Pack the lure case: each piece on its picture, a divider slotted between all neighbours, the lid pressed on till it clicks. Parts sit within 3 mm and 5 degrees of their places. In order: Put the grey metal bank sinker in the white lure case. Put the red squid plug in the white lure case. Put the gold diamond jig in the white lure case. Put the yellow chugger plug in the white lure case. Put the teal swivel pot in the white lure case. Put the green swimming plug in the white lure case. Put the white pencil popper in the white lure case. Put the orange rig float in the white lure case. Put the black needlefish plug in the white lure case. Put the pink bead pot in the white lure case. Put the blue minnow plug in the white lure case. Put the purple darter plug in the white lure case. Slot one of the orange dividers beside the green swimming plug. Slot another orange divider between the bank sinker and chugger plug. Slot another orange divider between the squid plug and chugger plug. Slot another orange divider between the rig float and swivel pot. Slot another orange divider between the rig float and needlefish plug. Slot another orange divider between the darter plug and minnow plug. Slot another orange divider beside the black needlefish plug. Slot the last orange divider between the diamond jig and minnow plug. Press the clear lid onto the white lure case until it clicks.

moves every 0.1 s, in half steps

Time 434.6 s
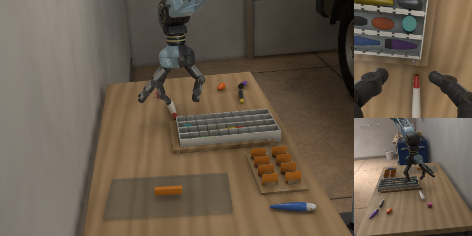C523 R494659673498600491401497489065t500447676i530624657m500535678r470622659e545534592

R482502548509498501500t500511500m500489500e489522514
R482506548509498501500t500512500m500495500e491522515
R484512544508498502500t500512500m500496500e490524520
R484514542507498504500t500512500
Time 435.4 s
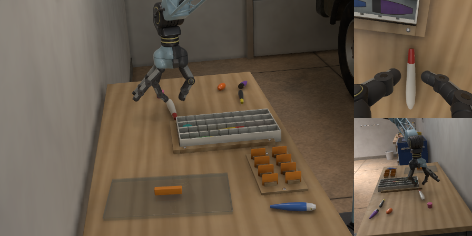C523 R488663688497600499401496487032t500467676i530624657m500522678r470622660e541541599

Rt500505500m500502500r500503497
R500500500i500501499
Rt500502500m500499500r500503497
R500506500t500506498i500498502m500488496r500500499
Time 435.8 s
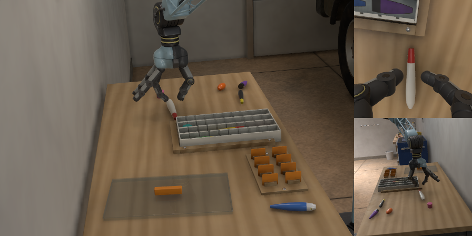C523 R488663688496600499401496487029t500472676i530623658m500523678r470621660e541541599

R500516500501498498500t500501500i500501499m500499500r500504497
R499534502t500501500i500502498m500504501
R499550502500496500500r500505496
R499550502r500504496
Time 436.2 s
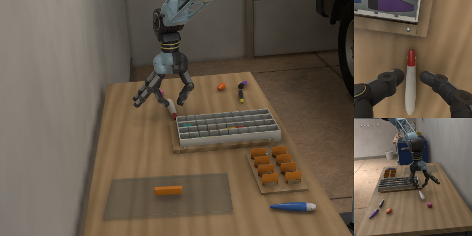C523 R488669689497600499401497486026t500473675i530623659m500522678r470622659e541545601

R500538500i500503497
R498526499
R502522501r500501499e503518499
R502518501
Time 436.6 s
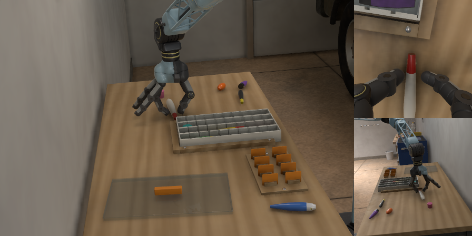C523 R488676689497600499401497485027t500473675i530622659m500524678r470625657e540550602

R500512500
R498504499
hold
Rt500500501
hold
Rt500499501i500502498
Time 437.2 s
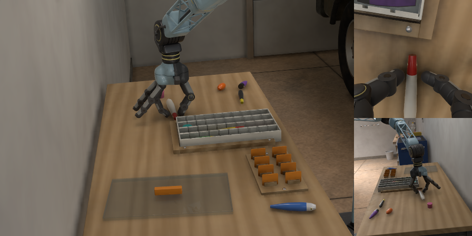C523 R488677689497600499401497485027t500474676i530622659m500524678r470625657e540551602

R500504500t500502500m500497500
R503504499501498503500t500505500m500496500
Rm500496500
R498502499m500496500
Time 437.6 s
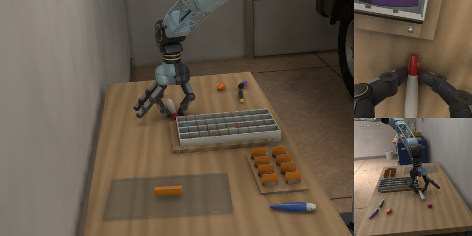C523 R488677689497600500401497484021t500476676i530621660m500520678r470625657e541551602

Rt500505500m500496500
R498504499m500496500
R500502500500500500500t500505500m500496500
Rt500499500m500499500
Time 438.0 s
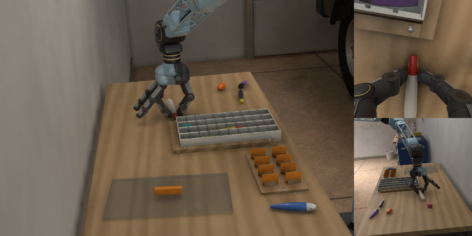C523 R488677689497600500401497484015t500479676i530621660m500517678r470625657e541551602

Rt500505498i500502498m500492497r500497503
R498502499t500510496i500498502m500484493r500493506
R498496499t500514494i500494505m500479490r500493506
R498488499i500492506m500481492r500492506
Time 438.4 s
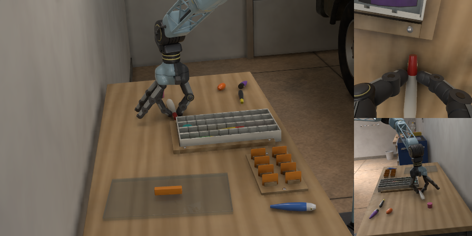C523 R488677689497600500401497484012t500480675i530618663m500515677r470619662e541551602

R501470498499498502500t500514495i500492506m500481492r500492506
R505450496i500493505r500492506
R518428485498490499500i500493505r500492505e510452473
R532410471495478497500t500513495r500492505e518440464
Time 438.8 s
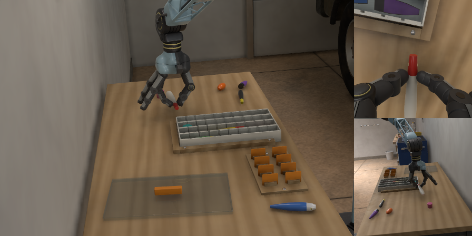C523 R490665687497600498402496479012t500481675i530609670m500515677r470609669e541544599

R553410455490466496500i500497502r500492505e523436455
R567422440489456495500i500500499r500492505
R586454429488446493500i500501499m500480491r500492504
R590470419487440490500i500499501e537464448
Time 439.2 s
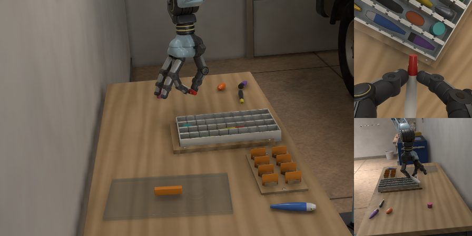C523 R505652674501600490414496449012t500481675i530607670m500515677r470599674e548531588

R596490416487438487500i500494503r500496502e542484446
R596500416488438485500i500496502r500496502e546494444
R598504413488438485500e554498439
R597498412489438484500i500497501e561494434
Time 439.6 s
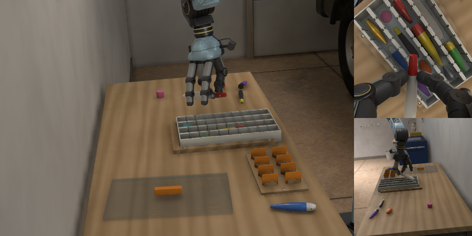C523 R525651656515598485444496417012t500481675i530603673m500515677r470595676e558528576

R598502413492436483500
R597502412493436481500i500495502
R593504414495438481500i500495502e586500429
R589506421497444482500e593508428
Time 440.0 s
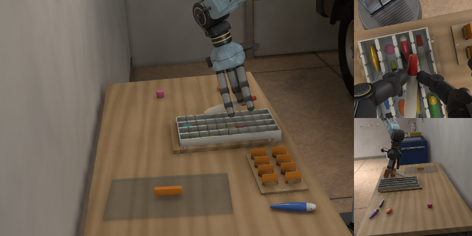C523 R545651639531595492485497401012t500481675i530597675m500515677r470595677e574527561

R572506436499454486500e582506443
R548506457499470490500
R523502479499484494500
R507502493499494497500
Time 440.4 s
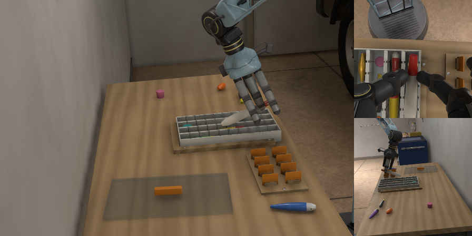C523 R554652631538593499504497400012t500481675i530596676m500515677r470595677e587527553

hold
hold
R502500501
R502510501
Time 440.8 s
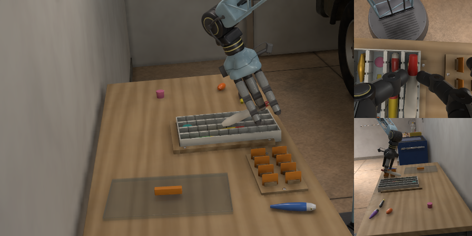C523 R554652631538593499504497400012t500481675i530595676m500515677r470595677e587527553

R502524501
R501542498499500502500
R501554498e493540503
R503550499
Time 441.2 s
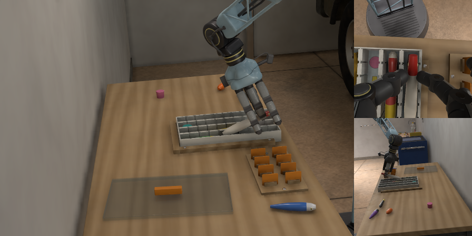C523 R554662630538593498504497400012t500481675i530595676m500515677r470595677e586532553

R502536501t500510496m500485494
R500524500501500503500t500503499m500495498
R500520500t500499500m500501500
R500516500
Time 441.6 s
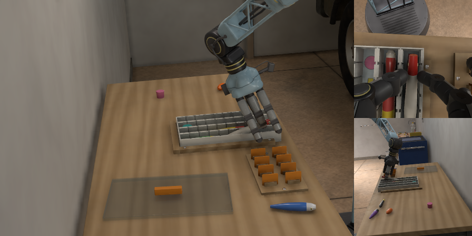C523 R554667630537593499504497400015t500479675i530595676m500517678r470595677e585537554

R500510500t500499500
R499504502t500499500m500500499
Rt500497500m500502500
Rt500493500i500510495m500508500r500510495
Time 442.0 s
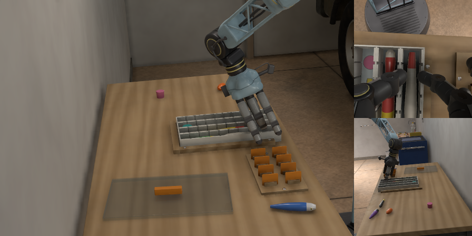C523 R554668630537593499504497400018t500477676i530596676m500518677r470595677e585538554

Rt500494500i500519489r500517491
Rt500496500i500520488r500521487
Ri500518488r500519487
Ri500512491
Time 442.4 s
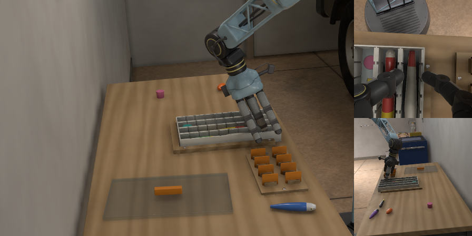C523 R554668630537593499504497400029t500473676i530619662m500525678r470618662e585538554

Rt500497500i500507494m500503500r500508493
R502496501500506500500t500494500i500503497m500506500r500504496
R504492500501512503500t500491500i500504496m500509500r500503497
R506488501501524506500t500489500i500503497m500511500r500505496
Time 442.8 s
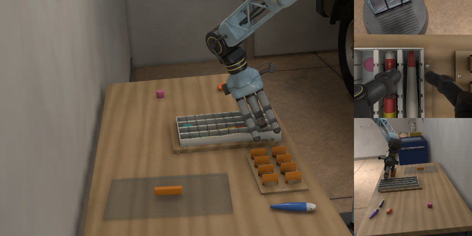C523 R555667630535593497499497400043t500466676i530620661m500532678r470620661e585537554

R511484502502534508500t500488500m500511500e501480498
R513486501504540509500t500488500m500511500
R513492501505542510500t500488500i500503497m500512500r500501499
R513496501505544510500t500488500i500503497m500512500
